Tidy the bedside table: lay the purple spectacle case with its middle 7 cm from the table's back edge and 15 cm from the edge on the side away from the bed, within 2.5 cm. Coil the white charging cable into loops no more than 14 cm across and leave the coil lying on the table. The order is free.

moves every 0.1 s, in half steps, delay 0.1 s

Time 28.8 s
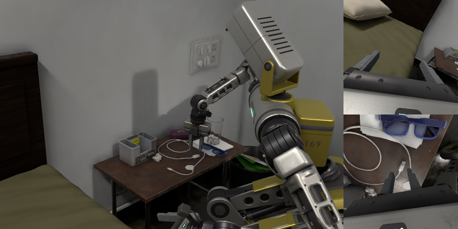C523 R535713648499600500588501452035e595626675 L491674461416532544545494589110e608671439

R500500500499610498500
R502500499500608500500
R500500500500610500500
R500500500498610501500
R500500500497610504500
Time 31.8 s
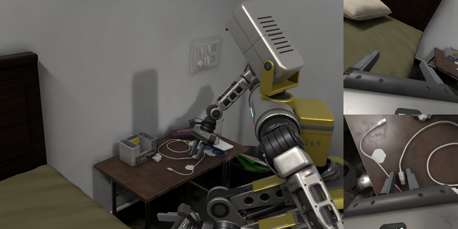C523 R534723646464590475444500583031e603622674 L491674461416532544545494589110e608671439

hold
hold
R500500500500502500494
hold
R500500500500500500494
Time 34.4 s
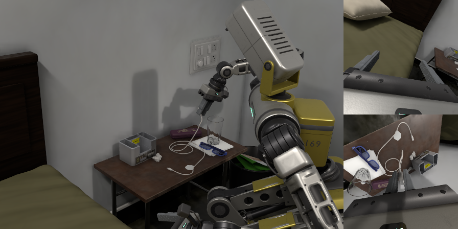C523 R538673654458591499429467438016e631611661 L491674461416532544545494589110e608671439

R496514603565472492500e485494510
R493516598554472488500
R487518590541466484500
R482518579528462479500
R481516555518464482500
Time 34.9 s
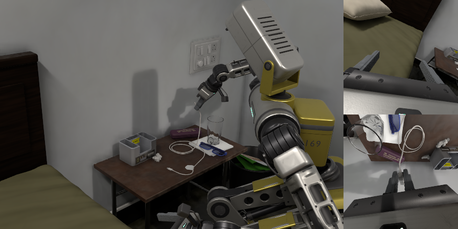C523 R536677680462587531452510413016e627608663 L491674461416532544545494589110e608671439

R483510529512470489500
R489504510506482495500
hold
hold
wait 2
R493500490504492498500
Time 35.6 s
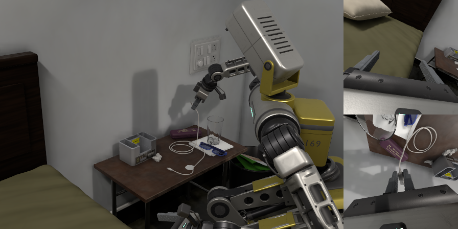C523 R533678686463587531469520407016e622609666 L491674461416532544545494589110e608671439

R483502475506480495500
R468504454512456489500
R454508436519436484500
R448512428523422479500
R448516428525416478500
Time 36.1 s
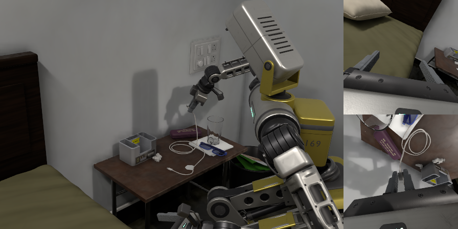C523 R526679677460588527499530405016e617610669 L491674461416532544545494589110e608671439

R452520432526412476500
R459524440527412473500
R464526451530414471500
R471528461532414470500
R481530471537412470500
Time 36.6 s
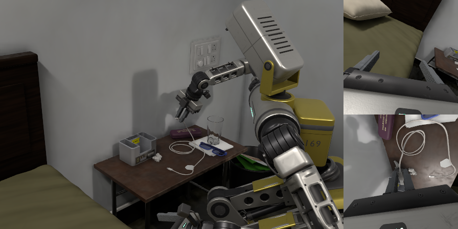C523 R515685660464591519572540444016e601619674 L491674461416532544545494589110e608671439

R490534480539414471500
R497540490542414472500
R504546498542414472500
R509554504539414476500
R513560509535412480500
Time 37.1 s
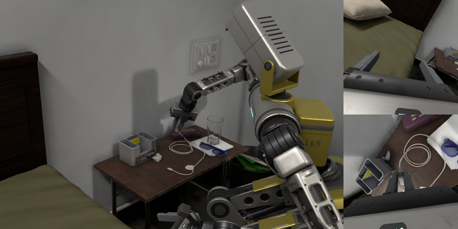C523 R512695655471592526594522527016e590629675 L491674461416532544545494589110e608671439

R519564511527410486500
R522566513518410491500
R524566517509410495500
R525564519502414499500
R522552516500430500500
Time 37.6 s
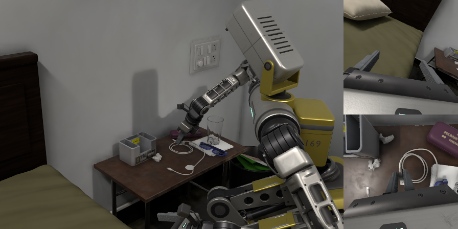C523 R517712658461590519544500590016e595626675 L491674461416532544545494589110e608671439

R514540511501448502500
R509526504501466502500
R506514504500478500510
R503504501
R500502500
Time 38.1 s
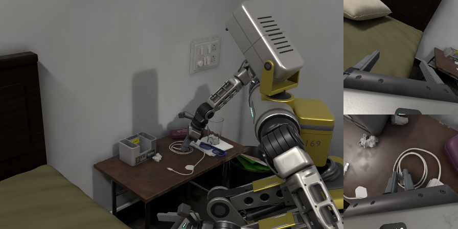C523 R521722661456590500501500600018e597624675 L491674461416532544545494589110e608671439

hold
hold
hold
hold
hold
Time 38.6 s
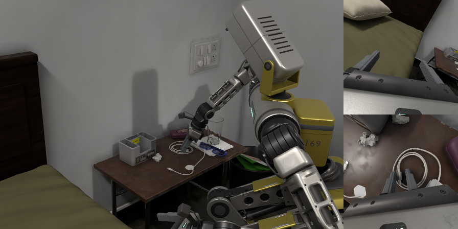C523 R521722661456590500500500600026e597624675 L491674461416532544545494589110e608671439

R500490500
R500476500
R500456500
R499444494500502500500
R487454466500516500500
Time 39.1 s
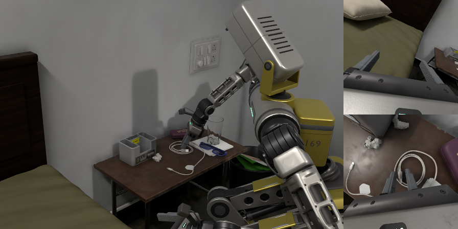C523 R521715661456590500501500600026e598621674 L491674461416532544545494589110e608671439

R475474437502532499504
R465492417503544501500
R461502410502550504500
R459506406504550507500
R461506405505550509504
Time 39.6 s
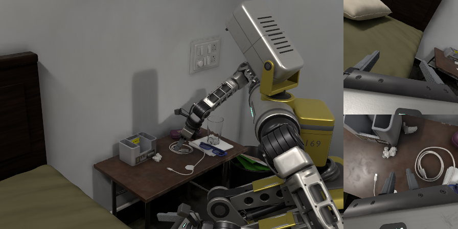C523 R513711642458589516534499594030e591631675 L491674461416532544545494589110e608671439

R463506409504548512500
R467506418504544512500
R478514444504530507500
R490522471502516504500
R498518492
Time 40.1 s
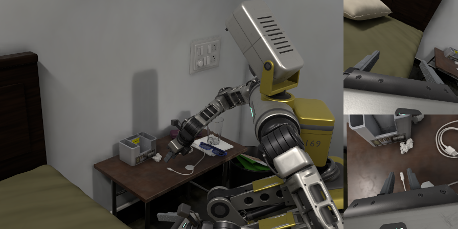C523 R505713622459585534564501577034e569657664 L491674461416532544545494589110e608671439

hold
hold
hold
R502510499501500497496
R502520499
R503532501502498499496
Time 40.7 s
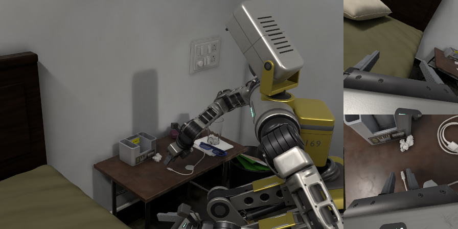C523 R505716622460585535565500576030e568660662 L491674461416532544545494589110e608671439

R503536501e501504497
R502530499
R500516500
R502508499
R500502500
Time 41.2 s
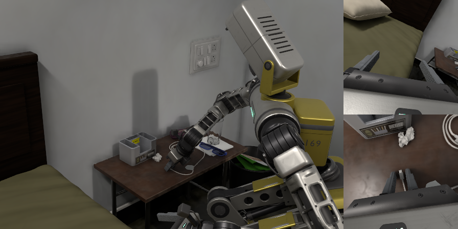C523 R506723622460585535565499576026e568661661 L491674461416532544545494589110e608671439

R500502500500500500494
hold
R500500500499500498494
hold
R499500503500500500495
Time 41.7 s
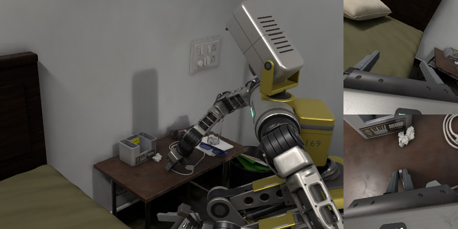C523 R506723621460585534565499576014e568662661 L491674461416532544545494589110e608671439

hold
R500500500500500500497
hold
hold
R500500500500500500497
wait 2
R504490500
R510474502499500503500
R519450506499502503500
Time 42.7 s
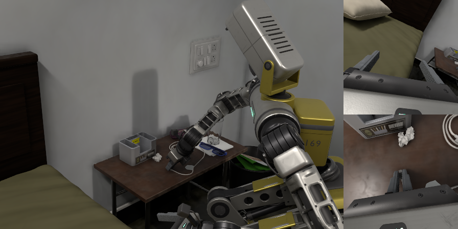C523 R506723622460585534565499576010e568661661 L491674461416532544545494589110e608671439

R527432509498504501500
R530420510489506496500
R529420512478508491500
R525420519465510484500
R522420522457514481500
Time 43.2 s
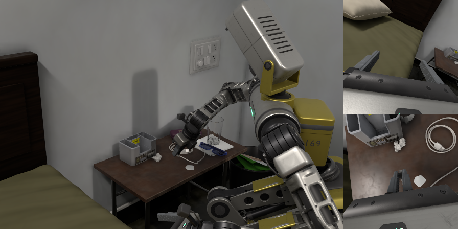C523 R513705624463588529568505573010e573651668 L491674461416532544545494589110e608671439

R515418526455518491500
R507418532459522503500
R495420543470526515500
R482424552481532525500
R470430560489542532500
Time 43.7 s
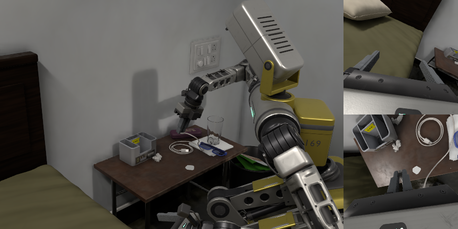C523 R516683632467594501579527555010e591626675 L491674461416532544545494589110e608671439

R462434566493550535500
R459438570489560535500
R460442572481566534500
R467454573472570528500
R476468568465566520500e508502498
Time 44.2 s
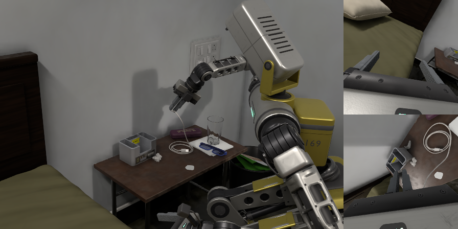C523 R506666650443581513582556510010e602615673 L491674461416532544545494589110e608671439

R487484549471550513500
R497494529481534507500
R500498513
R500500504498506501500
R500500500
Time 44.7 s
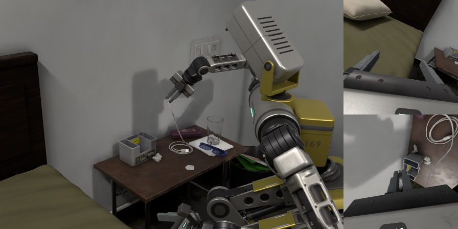C523 R503661661441578520571562465010e603615673 L491674461416532544545494589110e608671439

hold
hold
hold
hold
R509504504492510502500
R521506510482524505500
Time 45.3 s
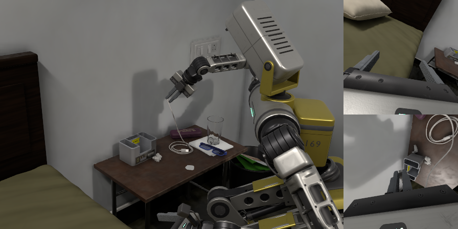C523 R503661661441578520570562465010e603615673 L491674461416532544545494589110e608671439

R535512516471546510500
R547518521462564513500
R553524525456576515500
R554526527453580517500e543482483
R553528525454582519500e539490485
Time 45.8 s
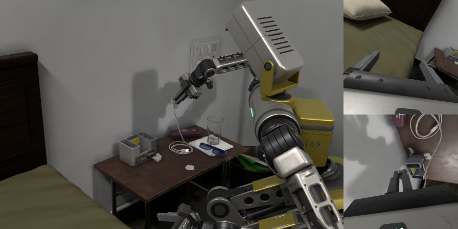C523 R512665666444579524539551423010e612609670 L491674461416532544545494589110e608671439

R551530526455584521500e535494485
R548532523455584521500e529498487
R545532522455584523500
R540534518455584523500
R535538516456584524500
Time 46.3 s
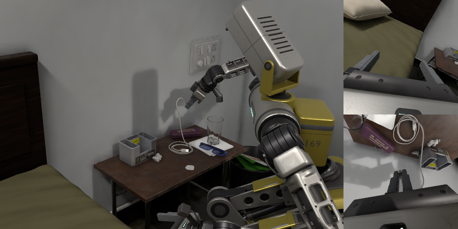C523 R525673672450581531464513408010e621608666 L491674461416532544545494589110e608671439

R527540513455584523500
R521540510453584522500
R512542505446582516500
R503544501437580509500e482528514
R493546495430576504500
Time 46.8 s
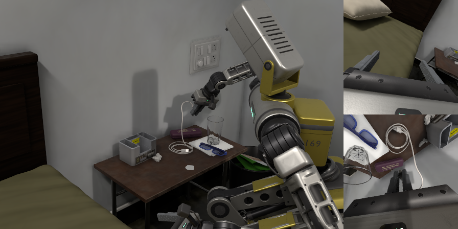C523 R532684675459586530412470463010e622611667 L491674461416532544545494589110e608671439

R483548488425574502500
R474552484422572501500
R468556481420568502500
R459562476423568503500
R451568473432570503500
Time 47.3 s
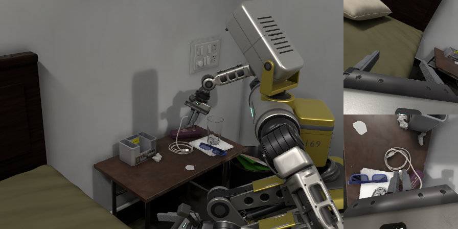C523 R527697672465593491416474548010e612618671 L491674461416532544545494589110e608671439

R446574469453570504500
R449574470472566503500
R457564473486554503500
R466550477496540502500
R477530485500526500500
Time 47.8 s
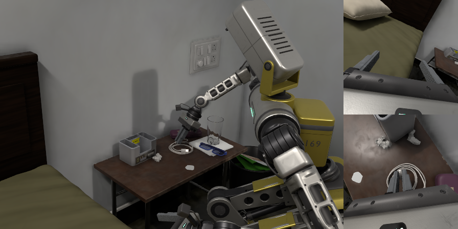C523 R514716665452585480460499592010e598625675 L491674461416532544545494589110e608671439

R487514491498514501500
R496506497
R499502498
hold
hold
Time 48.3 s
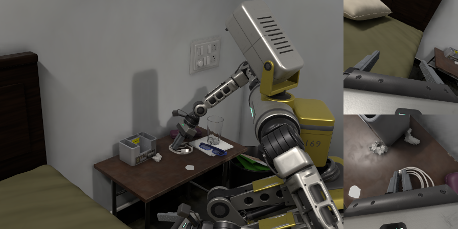C523 R511720663449585485472500596010e594628675 L491674461416532544545494589110e608671439

R500500500500500500512
hold
hold
hold
R500494500
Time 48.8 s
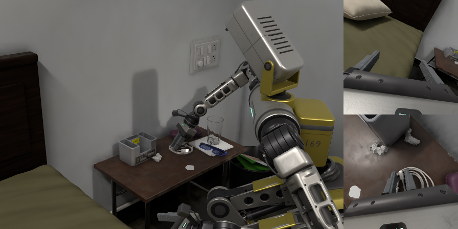C523 R511720663449585485472500596022e594628675 L491674461416532544545494589110e608671439

R501484502
R502464504
R504444504
R505428502503498501505
R506420499508494503500
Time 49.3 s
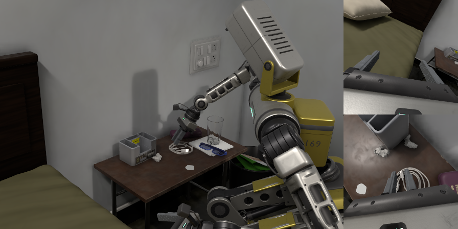C523 R512711663449585486472500596022e598625675 L491674461416532544545494589110e608671439

R510414493516486505513e552480492
R513408487523476511500e558484486
R516406483529470512515
R519406479533468512500
R515420481530472511505
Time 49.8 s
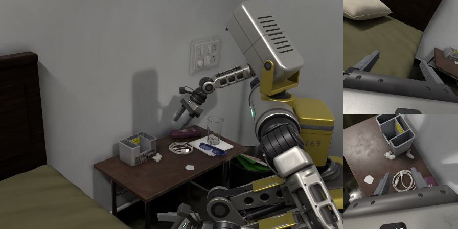C523 R515687660445583492456479587055e612619672 L491674461416532544545494589110e608671439

R512444487522478507500
R505468493513488503500
R501486497505496502500
hold
hold
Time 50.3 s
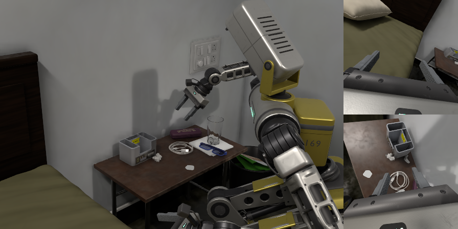C523 R517676658441581497446464576060e619617669 L491674461416532544545494589110e608671439

hold
hold
hold
hold
hold
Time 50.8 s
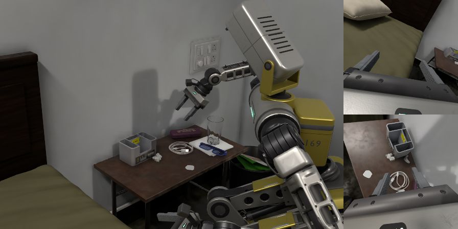C523 R517677658441581497446464576060e619617669 L491674461416532544545494589110e608671439

hold
hold
hold
hold
hold
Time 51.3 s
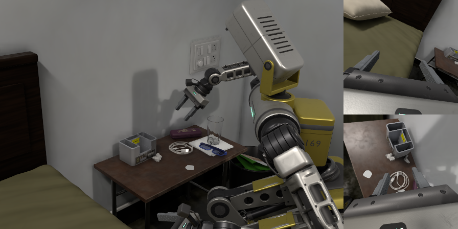C523 R517677658441581497446464576060e619617669 L491674461416532544545494589110e608671439

done
